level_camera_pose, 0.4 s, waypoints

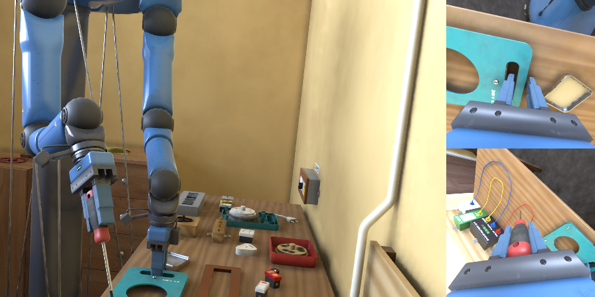R -203 268 818, 33 82 -47, -59 57 58, 33. L -120 471 1088, 0 100 0, 8 0 100, 29. Base. Camera 489, 1 14 99, 100 -9 0
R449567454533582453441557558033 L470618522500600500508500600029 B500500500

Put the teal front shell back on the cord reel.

R449567455533582453441557558000 L470618522500600500508500600000
